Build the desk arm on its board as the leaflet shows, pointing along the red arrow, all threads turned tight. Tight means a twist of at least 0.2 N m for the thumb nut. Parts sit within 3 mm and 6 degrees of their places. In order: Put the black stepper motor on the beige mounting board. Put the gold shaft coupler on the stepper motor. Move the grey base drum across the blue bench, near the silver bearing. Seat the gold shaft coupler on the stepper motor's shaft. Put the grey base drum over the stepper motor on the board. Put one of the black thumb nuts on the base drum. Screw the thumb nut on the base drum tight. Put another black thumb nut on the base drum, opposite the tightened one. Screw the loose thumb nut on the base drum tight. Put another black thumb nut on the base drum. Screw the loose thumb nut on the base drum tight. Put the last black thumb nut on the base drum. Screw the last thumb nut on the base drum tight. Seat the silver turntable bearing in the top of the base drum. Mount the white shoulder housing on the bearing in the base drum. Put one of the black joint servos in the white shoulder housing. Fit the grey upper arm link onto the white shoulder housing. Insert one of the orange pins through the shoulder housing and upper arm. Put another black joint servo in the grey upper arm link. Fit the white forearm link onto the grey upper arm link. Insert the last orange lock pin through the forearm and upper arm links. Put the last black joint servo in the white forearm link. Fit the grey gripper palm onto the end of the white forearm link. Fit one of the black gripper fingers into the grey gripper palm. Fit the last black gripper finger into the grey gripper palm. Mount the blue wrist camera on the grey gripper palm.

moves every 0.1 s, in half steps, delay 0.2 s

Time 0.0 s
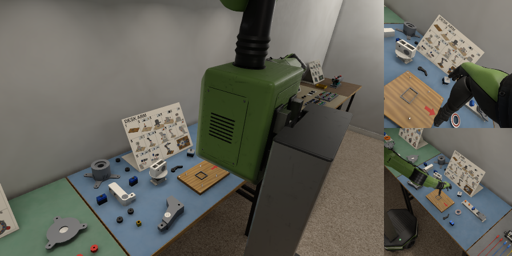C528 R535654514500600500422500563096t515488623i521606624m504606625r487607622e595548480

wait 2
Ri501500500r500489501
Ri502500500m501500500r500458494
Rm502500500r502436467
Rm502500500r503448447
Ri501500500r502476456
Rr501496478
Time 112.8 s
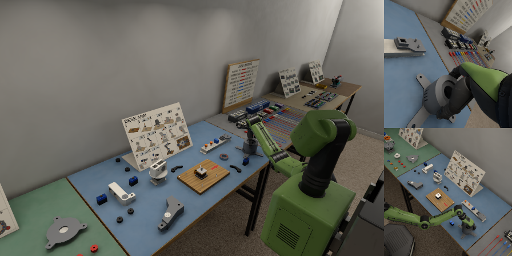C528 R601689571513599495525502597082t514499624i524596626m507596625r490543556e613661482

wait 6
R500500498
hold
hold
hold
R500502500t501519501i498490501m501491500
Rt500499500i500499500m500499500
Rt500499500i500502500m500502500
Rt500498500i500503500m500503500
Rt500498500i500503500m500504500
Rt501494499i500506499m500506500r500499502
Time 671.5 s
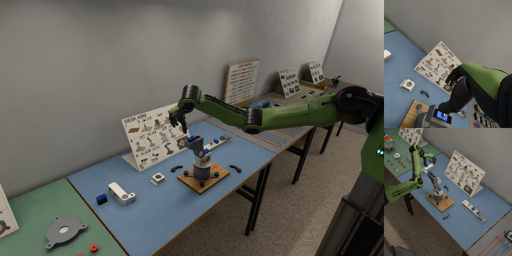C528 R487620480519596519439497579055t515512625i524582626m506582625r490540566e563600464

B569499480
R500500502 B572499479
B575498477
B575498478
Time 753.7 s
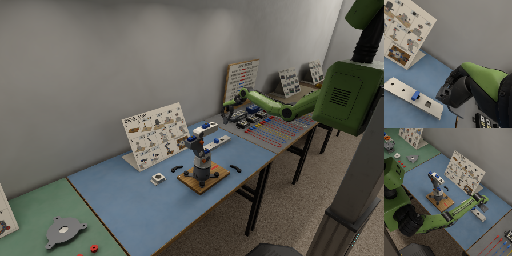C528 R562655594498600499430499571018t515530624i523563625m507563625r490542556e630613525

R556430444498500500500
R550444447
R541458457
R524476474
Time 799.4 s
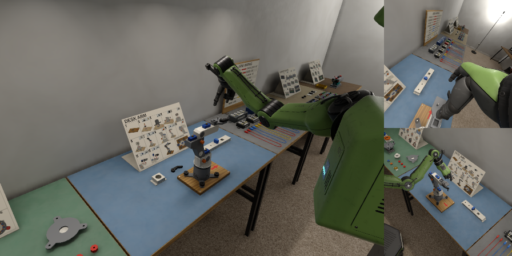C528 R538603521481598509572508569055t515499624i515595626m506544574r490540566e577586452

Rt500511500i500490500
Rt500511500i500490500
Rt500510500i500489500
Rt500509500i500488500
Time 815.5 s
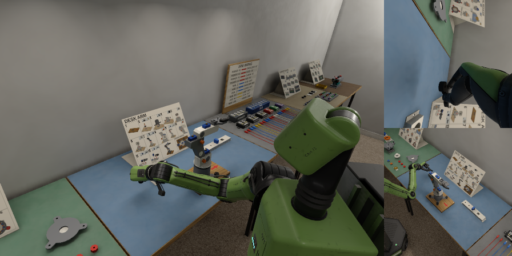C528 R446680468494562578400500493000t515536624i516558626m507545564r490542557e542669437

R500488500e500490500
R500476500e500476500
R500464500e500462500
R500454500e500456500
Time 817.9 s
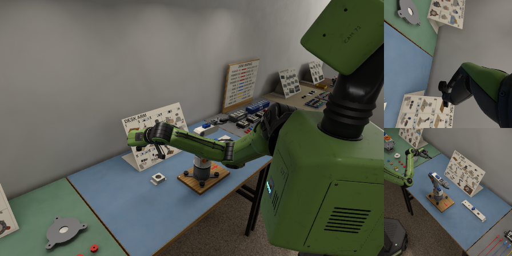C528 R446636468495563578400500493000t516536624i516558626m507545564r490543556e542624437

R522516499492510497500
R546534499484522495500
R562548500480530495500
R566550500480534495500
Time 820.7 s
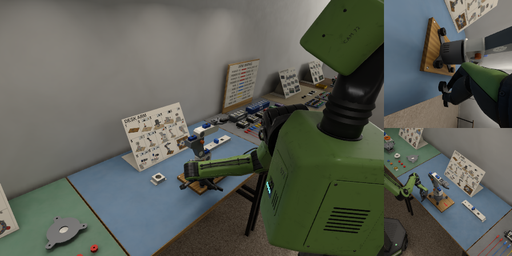C528 R535690466569572496500506600000t515536625i516558626m507545564r490543556e572627433

R540508507510516495500
R516502503
hold
R500498500500500500500
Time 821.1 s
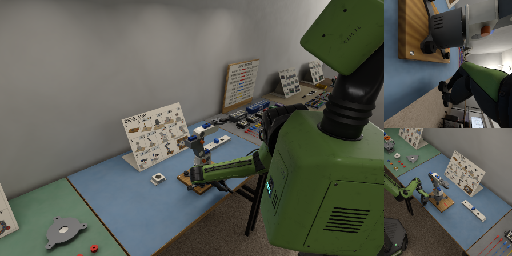C528 R548693468572569490518495598000t515536625i516558626m507545564r490543556e573627433

B500500501
B500500508
B500500521
R498498500 B500500538
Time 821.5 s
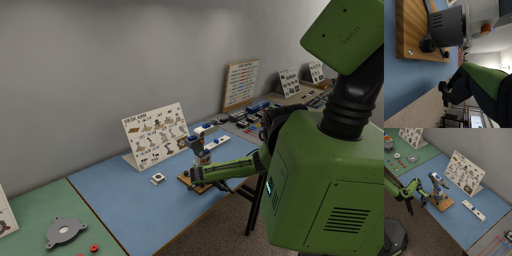C528 R548693468572569490519494598000t515536625i516558626m507545564r490543556e573627433

R496498500 B500500553
B500500564
R498498498 B500500572
B500500576
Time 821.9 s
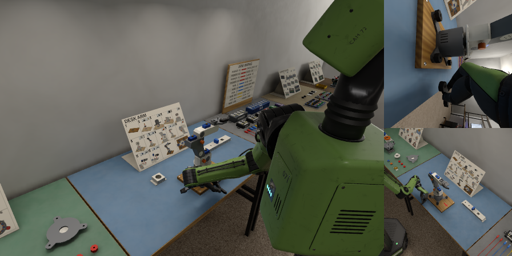C528 R539693466573569496511494599000t515536625i516558626m507545564r490543556e564627433

B500500575
B500500571
R500500500 B500500563
B500500553
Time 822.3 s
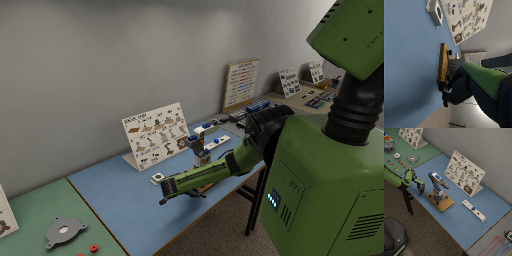C528 R510693455572569512488494599000t515536625i516558626m507545564r490543556e544627429

B500500539
B500500524
R502500500
hold
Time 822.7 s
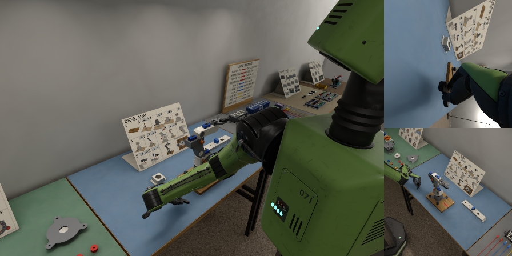C528 R493693445569569523474494596000t515536625i516558626m507545564r490543556e530627424

R502502502
hold
hold
R500498498
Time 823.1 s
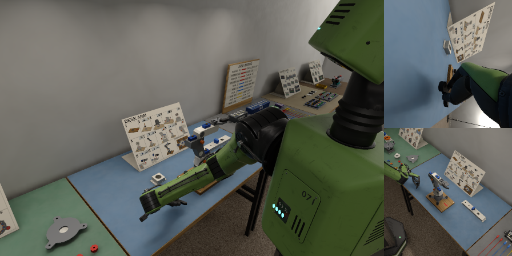C528 R490693443568569525471494596000t515536625i516558626m507545564r490543556e529627423

hold
hold
hold
R489502519502500500500
R477506541
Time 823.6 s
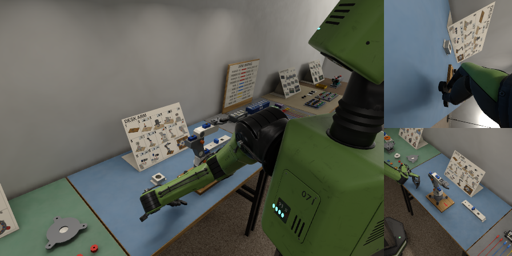C528 R490693443568569524472494596000t515536625i516558626m507545564r490543556e529627423

R471518548500502500500
R475528540498506502500t501509497i501491497
R486532525498508502500t502510496i502489496
R495532510498508502500t501512495i502487495m500500499
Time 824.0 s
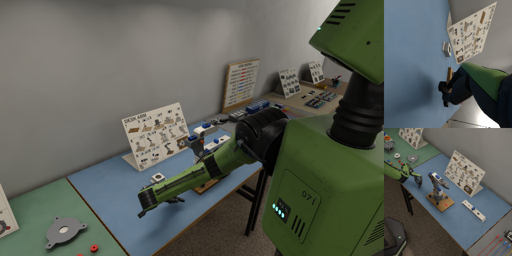C528 R487695449569568524472494596000t515536625i516558626m507545564r490543556e525627423

R500520500498504502500t502514495i503486495
R500508498t501509497i501492497
Rt501508498i501493498
hold
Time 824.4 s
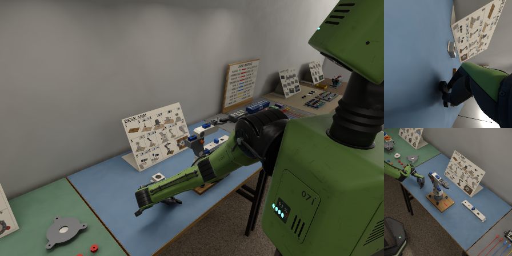C528 R485700452569569519477496597000t516536624i516558626m507545563r490543556e521628419

Rm500500501
Rt501507498
hold
hold
hold
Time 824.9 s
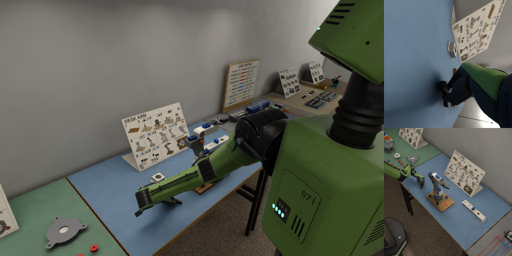C528 R485701452569570519477496597000t516537624i516559626m507545564r490543556e521628419

hold
R502498500
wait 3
R500502500498498500500
R498506498496492502500
R500508498496490502500
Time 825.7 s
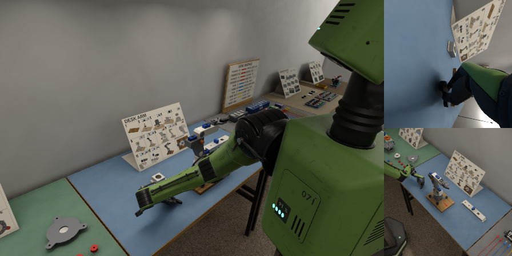C528 R485701452569570520477495597000t516537624i516559626m507545564r490543556e521628420

R500508500
R500508500498500500500
R498510500
R500508500500502500500
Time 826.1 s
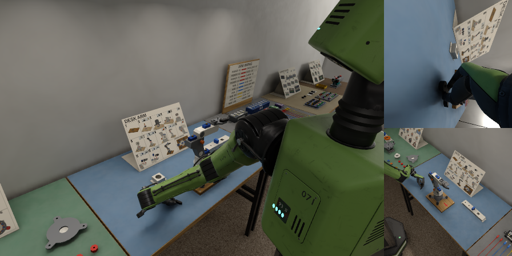C528 R485702452568571521472497596000t516537624i516559626m507545564r490543556e523628420

hold
R500500500500500500500t501509497i502489496
Rt502510497i502488496m500500499
hold
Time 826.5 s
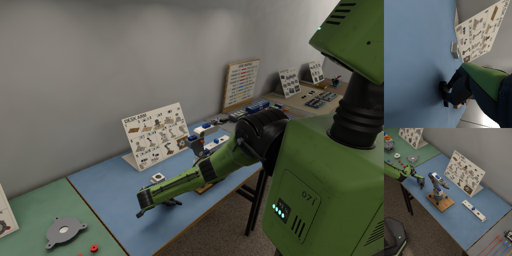C528 R485703452568571520474498596000t515537624i516559626m507545564r490543556e522629419

Ri502489497
hold
hold
Rt501507498i501493498
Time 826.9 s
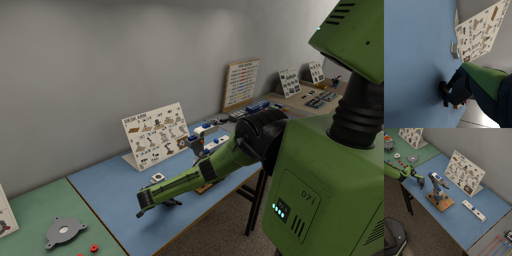C528 R485703452568571520473498596000t515536624i516558626m507545563r490543556e522629419

Rt500502499i500498499
Rt500499500i500501500
Rt500498500i500503500
Rt500497500i500504500
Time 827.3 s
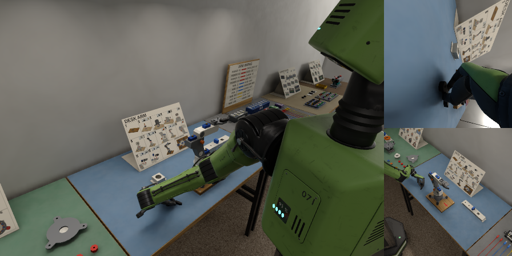C528 R485703452568571520473498596001t515536624i516558626m507545563r490543556e522629419

Rt500495500i499506500m500500501r500500501
Rt500490500i499511499m500499505r500498505
Ri499511499m500499504r500497506
Rt501493500i500505499m499499507r500498507
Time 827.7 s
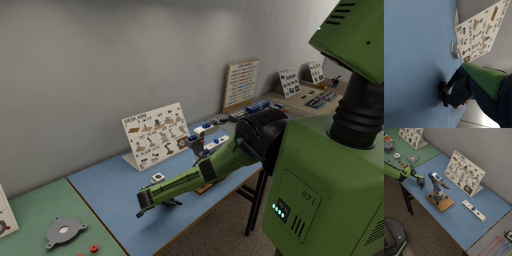C528 R485703452568571520473498596006t515533624i516562626m507545563r490543556e522629419

Rt501495500i500500501m499500506r500499505
R498496498i500498500m500500506
R488486495i500498500m500499503r500500502
R480478495t501500501m500500502
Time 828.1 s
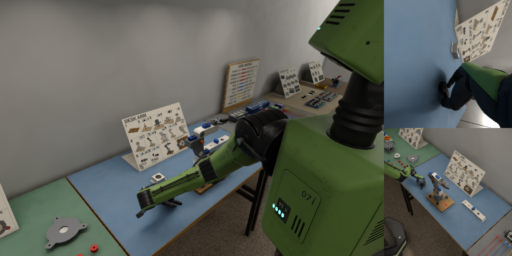C528 R485703452568571520473498596018t515524624i515571626m506544571r490540564e522629419

R474474492t500502500
R478476493
R486484497500500500500
R496494500m500500501
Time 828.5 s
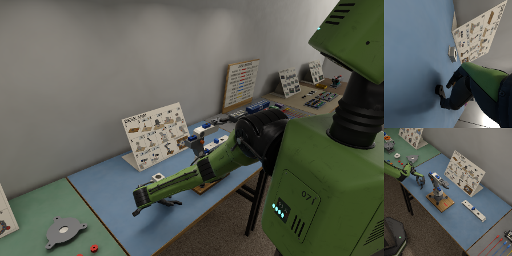C528 R481699451568571521473498596018t515523624i515569625m506543574r490540566e520628420

Rt500501500
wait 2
Rt499494502i500507502m500500507
Rt499482502i500519502m499504524
Rt500471500i503528500m498528544
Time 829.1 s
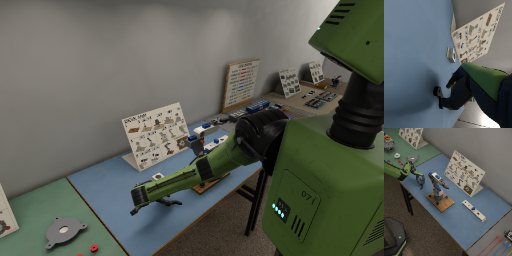C528 R480698451568570521473498596016t515525624i515569625m506543574r490540566e519628420

Rt500470497i506525498m499556543
Rt501479497i506519497m499554526
Rt500489498i506510498m502538507
Rm502516499
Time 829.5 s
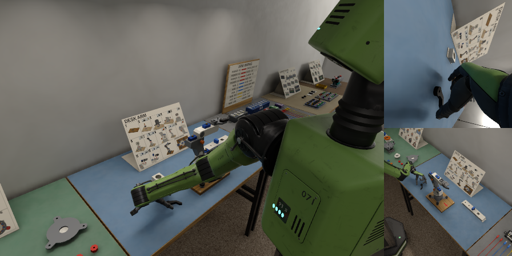C528 R480698451568570521473498596068t515499625i518596626m504567619r490540566e519628420

hold
hold
R478494495501506510500t500510501i500494501m500494500
R455490489503510520500t500516501i500488501m500487500
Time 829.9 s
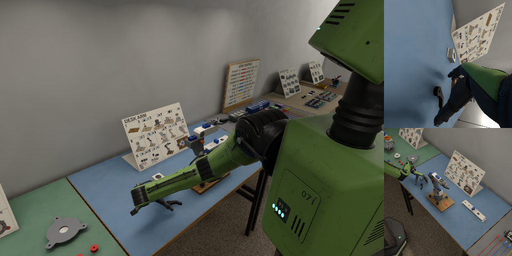C528 R480698451568570521473498596096t515488623i524606624m506606625r490540566e519628420

R435488484502514526500t500515501i500487501m500487500
R431490483502516530500t500512500i500488500m500488500
R429490483504518534500t500513500i500488500m500488500
R431488483504520534500t500514500i500489500m500488500
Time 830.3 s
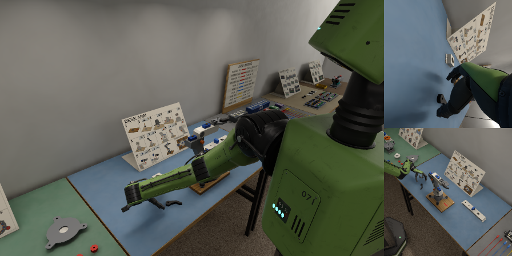C528 R472696449561577518479494598078t515502624i524595625m506595625r490540566e515627418

R431486483502518534500t500513500i500489500m500488500
R431484483502518532500t500510500i500488500m500488500
R431482485502520532500t500508500i500488500m500488500
R433482485500520534500t500501500i500498500m500499500
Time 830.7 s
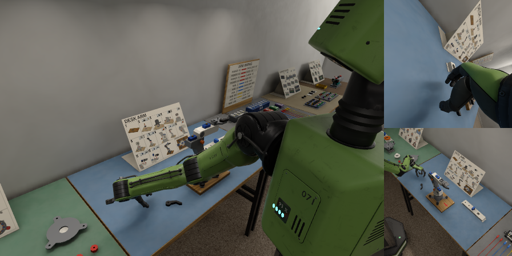C528 R455694445540591512497489599045t515519624i524579626m506579625r490540566e507627414

R435480484500520534500t501508498i500496499m500497499r500500498
R437478484500520532500t500499500i500498500m500499500r500500501
R439476486500520530500t500505499i500494499m500495499r500500499
R447480488498516526500t499499501i500498501m500498501r500500501
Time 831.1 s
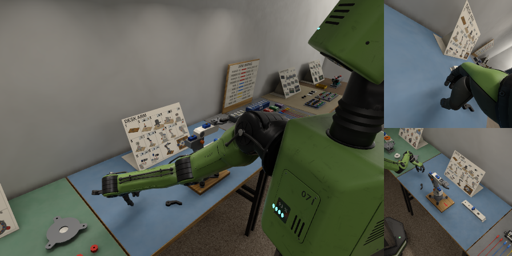C528 R442691442522597508512489599034t515524624i524573625m506573625r490540566e500625411

R466486492499510516500t500504500i500499500m500499500
R488494497t501509498i499496499m500496499r500500498
Rt500499500i500501500m500499500r500500501
Rr500500501
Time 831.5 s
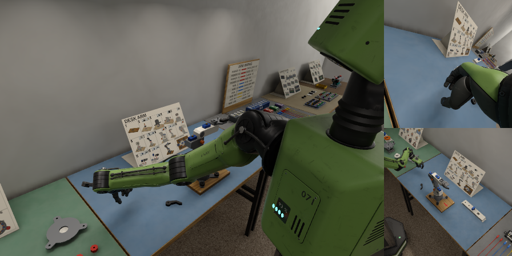C528 R430687440506600506525493597026t515527624i524568625m506569625r490540566e494623408

R500500500i501503501m500502501
hold
B497500503
B489500511
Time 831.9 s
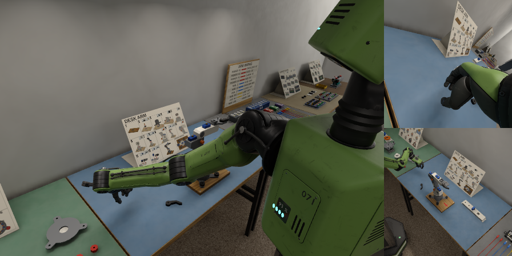C528 R431687440506600506525493597027t515526624i524569626m506568625r490540566e494623408

Rt500499500 B477500524
R504498498500500502500 B465499537
B454498549
B445497558
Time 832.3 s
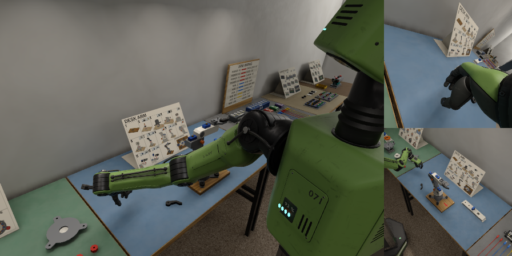C528 R431688436506600506521493598029t515525624i524569626m506569625r490540566e496623408

R502498500 B438496564
B433496568
R500500500 B431496570
B431496571
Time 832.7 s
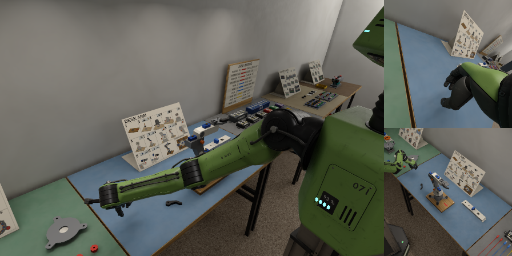C528 R437687421504600507504493600029t515525624i524569626m506569625r490540566e505623405

B434496569
B439496563
B446497556
B456498545
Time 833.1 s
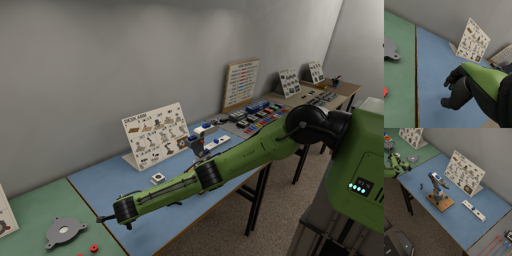C528 R446687408502600507487493599029t515525624i524569626m506569625r490540566e517623403

B466498534
R496502500 B478499522
B489499509
R498502500 B490499497
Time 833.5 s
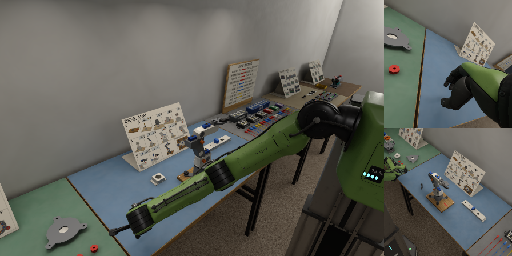C528 R455687398501600507472493596029t515525624i524569626m506569625r490540566e525623404

B479500490
B463500482
B450501476
R507494511 B442501473
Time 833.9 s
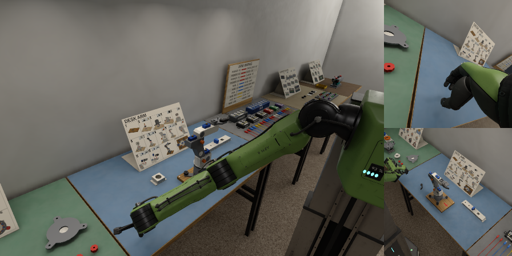C528 R457688401502600508472493596029t515525624i524569626m506569625r490540566e528623408

B439501472
R498500498500500500500 B442501474
B452501477
B465500483
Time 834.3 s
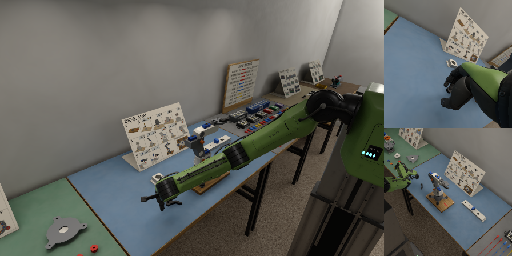C528 R476687436502600508480493598029t515525624i524569626m506569625r490540566e544623433

R498500496 B480500491
hold
hold
hold
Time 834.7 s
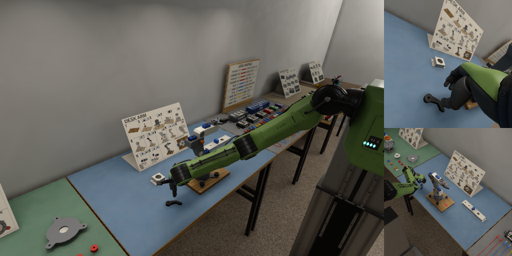C528 R485687453502600507484493598029t515525624i524569626m506569625r490540566e556623449

hold
R504498502
hold
hold
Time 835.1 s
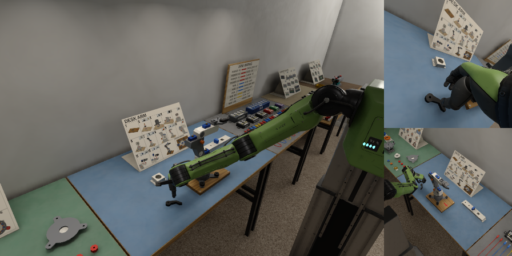C528 R485687452502600508484493598029t515525624i524569626m506569625r490540566e556623449

hold
hold
hold
R502522500498492502500
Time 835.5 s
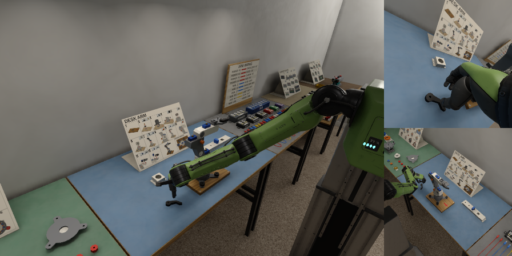C528 R485687452502600508484493598029t515525624i524569626m506569625r490540566e556623449

R502546500494484502500
R504560500494484502500
R502554500492490501500
R502546502494494502500
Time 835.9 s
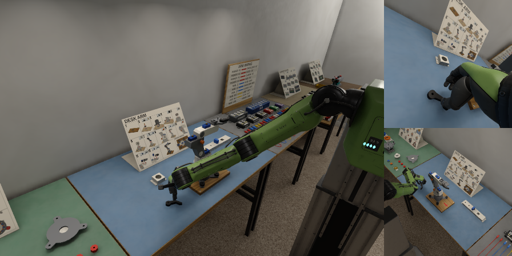C528 R485693452501600505477495597029t515525624i524569626m506569625r490540566e557624450

R500532500494496502500
R500518498
hold
hold
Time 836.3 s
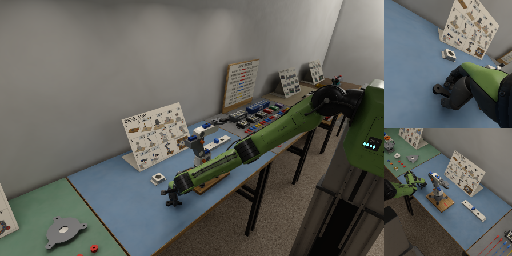C528 R486702452500600501473499596029t515525624i524569626m506569625r490540566e559626448

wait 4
R500500504t500504500i500494500m500495500
R500500506
Rt500504500i500493500m500495500
R502498502t500504500i500493499m500495500
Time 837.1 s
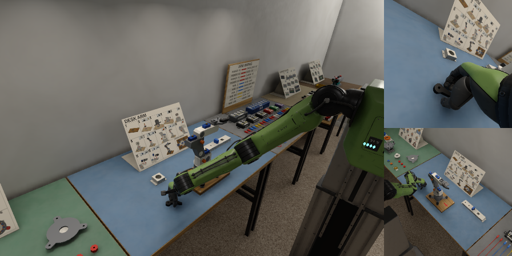C528 R485702452500600501473499596025t515526624i524566626m506566625r490540566e558626447

Ri500494499m500495500
R502500500500500500500t500503500i500494500m500495500
R500500500t500504500i500496500m500495500
Rt500504500i500495500m500495500
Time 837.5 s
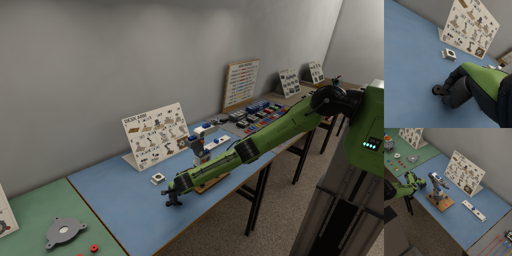C528 R486702453500600501473499596014t515530624i524559625m506561625r490540566e559626448

Rt500499500i499499500m500495500
Rt500502499i499498499m500499499
Rt501509497i498496498m500497498r500500499
Rt502517495i499493497m500496497r500500497
